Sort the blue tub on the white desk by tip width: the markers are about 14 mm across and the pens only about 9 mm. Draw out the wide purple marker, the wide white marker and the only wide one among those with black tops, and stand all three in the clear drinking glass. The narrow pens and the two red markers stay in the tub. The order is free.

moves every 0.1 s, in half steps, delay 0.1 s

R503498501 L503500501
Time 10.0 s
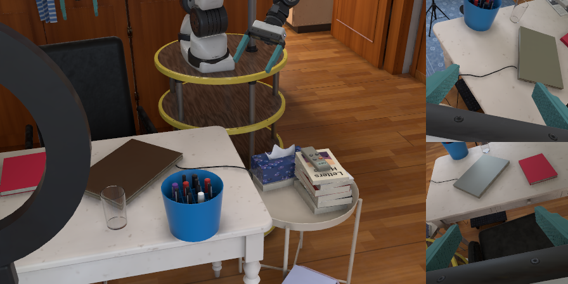C530 R367635742520562424403503477110e428553816 L527652643452565441417488554110e506545711

L497502491500498500500
L491506474498494501497
L483512451497488499500
L474518433497484497495
L469520418497480497500
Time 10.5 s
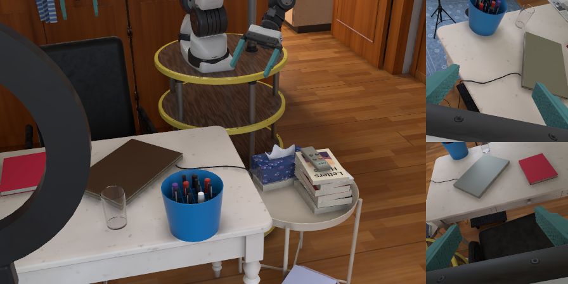C530 R367635742520562424403503477110e428553816 L524655634457565438413489549105e505545710

L468522409495478498500
L465522406495478498500
L465522406495476498496
L467522406494476496500
L467522406494476496500
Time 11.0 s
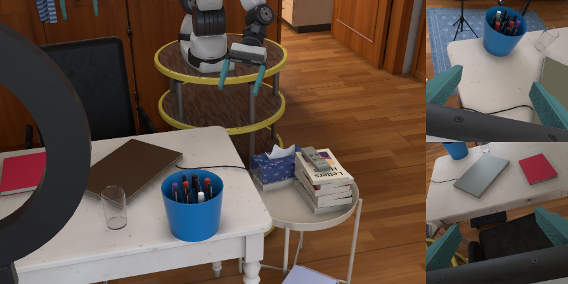C530 R367635742520562424403503477110e429553816 L514661608472564428405493530101e503547702

L466520408495476498500
L466520408495478498496
L466522408495478498500
L467522408495476498497
L467522408494476496500
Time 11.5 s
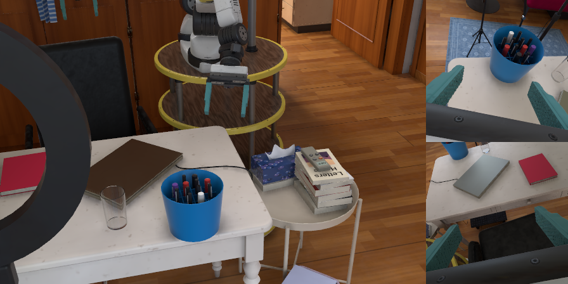C530 R367635742520562424403503477110e429553816 L504668582490561422401496510094e497554687

L466522408494478496500e420548435
L467522412497478497500e386558441
L469518418495480498500e364568450
L471512423494482496497e363576461
L474510426494482496500e381582468
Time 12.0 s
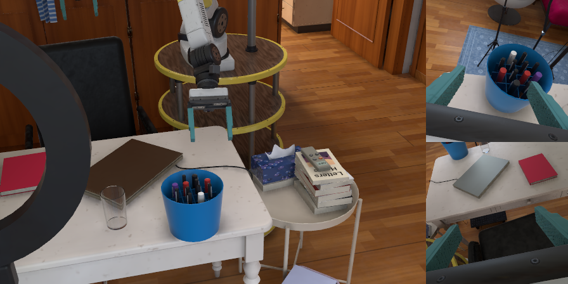C530 R367635741520562424403503477110e429553816 L494675558507559420401498490091e473568670

L475508435495482498500e404578474
L481506452495486498500e433562483
L489502470e458542489
L497498486497498499500e479522495
Le491508499
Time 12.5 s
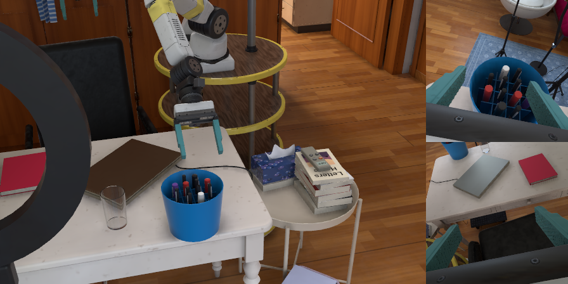C530 R367635742520562424403503477110e429553816 L489678544517557419402500479091e452585664

hold
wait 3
L503496503
L504496505
hold
hold
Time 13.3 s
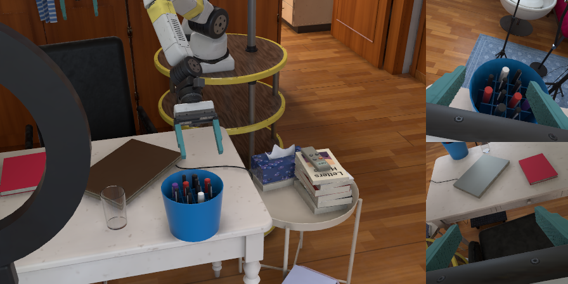C530 R367635742520562424403503477110e429553816 L489677544518556419402500479091e451585664

L501500502500498500460
L494510508500498500460
L484522514501500502460e470520504
L475532519503500501460e453532506
L474536522502500499461e446538509
